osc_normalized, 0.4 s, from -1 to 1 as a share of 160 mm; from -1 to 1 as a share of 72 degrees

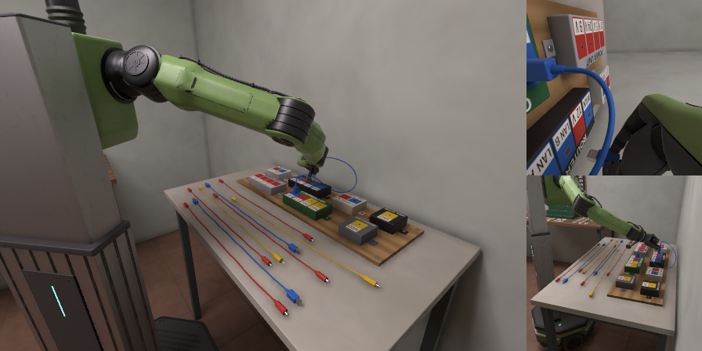R 477 -568 914, 65 -47 -60, 64 76 10, 0, tips 15 37 123, 16 59 124, 7 45 62, -10 38 59. Base. Camera -500 -532 1258, 92 17 -36, 17 -99 -2

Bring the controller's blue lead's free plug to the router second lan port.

[0.002, 0.005, -0.070, -0.018, -0.015, -0.034, 1.00, 0.000, 0.000, 0.000, 0.000, 0.000, 0.000, 0.000, 0.000, 0.000, 0.000, 0.000, 0.000, 0.000, 0.000, 0.000]
